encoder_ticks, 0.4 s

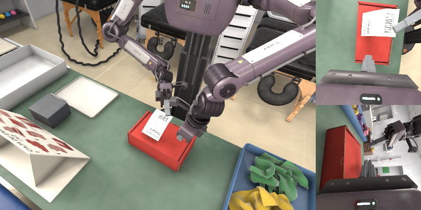R joints 23 31 -100 100 63 -14 -57, 424 30 918, 89 45 -12, 14 -2 99, 0. L joints 97 32 -121 89 -51 16 51, 513 115 928, -3 -25 -97, -99 14 0, 0. Torso joints 810. Base. Camera 927 169 1508, -65 -24 -72, -40 91 6
2310,2397,915,3185,2762,1892,1404,0,3152,2411,668,3060,1470,2227,2629,0,810,0,0,2048

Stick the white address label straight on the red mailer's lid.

2308,2349,921,3146,2757,1881,1400,0,3152,2411,668,3060,1471,2227,2629,0,810,0,0,2048
